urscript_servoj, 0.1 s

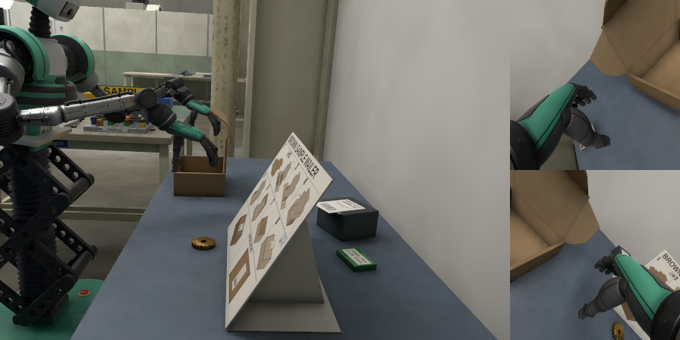R joints 37 62 -30 106 58 -56 14, 558 -296 941, 14 3 -99, 95 28 14, 90, tips 15 -6 125, 21 99 125, 4 99 126, -13 100 122, -28 99 105. L joints 31 41 -20 112 37 -73 18, 551 220 939, 13 -3 -99, -96 23 -13, 80, tips 14 1 124, 21 -94 125, 4 -94 125, -13 -95 122, -27 -92 108. Torso joints 268. Base. Camera 660 -1420 1232, 6 96 -26, 100 -5 6
servoj([0.6394, 1.0858, -0.5178, 1.8457, 1.0074, -0.9851, 0.2370]) # right
rq_move(16) # right
set_thumb([0.015, -0.006, 0.125]) # right
set_index([0.021, 0.099, 0.125]) # right
set_middle([0.004, 0.099, 0.126]) # right
set_ring([-0.013, 0.100, 0.122]) # right
set_little([-0.028, 0.099, 0.105]) # right
servoj([0.5336, 0.7203, -0.3477, 1.9489, 0.6536, -1.2718, 0.3080]) # left
rq_move(42) # left
set_thumb([0.014, 0.001, 0.124]) # left
set_index([0.021, -0.094, 0.125]) # left
set_middle([0.004, -0.094, 0.125]) # left
set_ring([-0.013, -0.095, 0.122]) # left
set_little([-0.027, -0.092, 0.108]) # left
set_torso([0.268])
set_base([0.000, 0.000, 0.0000])

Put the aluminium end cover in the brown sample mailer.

servoj([0.6403, 1.0846, -0.5185, 1.8449, 1.0067, -0.9860, 0.2373]) # right
rq_move(18) # right
set_index([0.021, 0.100, 0.126]) # right
set_middle([0.004, 0.099, 0.125]) # right
servoj([0.5445, 0.7254, -0.3432, 1.9009, 0.6675, -1.2662, 0.2877]) # left
rq_move(46) # left
set_thumb([0.015, -0.001, 0.124]) # left
set_index([0.021, -0.093, 0.125]) # left
set_middle([0.004, -0.093, 0.125]) # left
set_ring([-0.013, -0.094, 0.122]) # left
set_little([-0.028, -0.096, 0.106]) # left
set_base([0.000, 0.000, -0.0002])
